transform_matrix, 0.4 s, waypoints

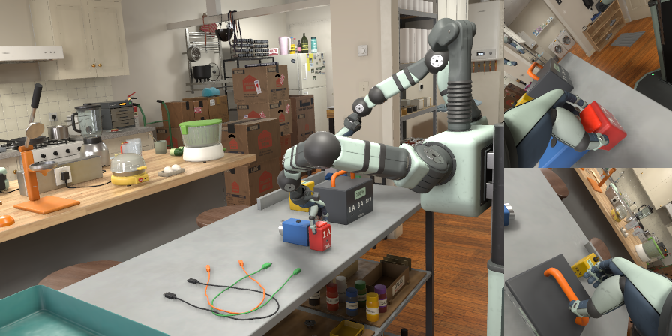R 511 -98 230, -8 -3 -100, 98 18 -9, 44, tips 13 11 105, 18 68 105, 4 67 105, -10 68 102. L 395 226 74, -14 -2 -99, -5 100 -1, 33, tips 13 -8 104, 14 -69 105, 5 -37 53, -8 -35 47. Base. Camera -440 1419 573, 67 -72 -20, -74 -67 -7
right matrix: -0.177 0.981 -0.083 0.511 0.984 0.175 -0.026 -0.098 -0.011 -0.086 -0.996 0.230; gripper: 0.044; thumb: 0.013 0.011 0.105; index: 0.018 0.068 0.105; middle: 0.004 0.067 0.105; ring: -0.010 0.068 0.102
left matrix: -0.989 -0.053 -0.136 0.395 -0.051 0.999 -0.020 0.226 0.136 -0.013 -0.991 0.074; gripper: 0.033; thumb: 0.013 -0.008 0.104; index: 0.014 -0.069 0.105; middle: 0.005 -0.037 0.053; ring: -0.008 -0.035 0.047
base: 0.000 0.000 0.000

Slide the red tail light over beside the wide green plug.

right matrix: -0.167 0.982 -0.082 0.511 0.986 0.166 -0.025 -0.098 -0.011 -0.085 -0.996 0.230; thumb: 0.013 0.011 0.104
left matrix: -0.983 0.126 -0.130 0.398 0.125 0.992 0.011 0.279 0.131 -0.005 -0.991 0.078; gripper: 0.018; thumb: 0.017 -0.050 0.090; index: 0.018 -0.028 0.089
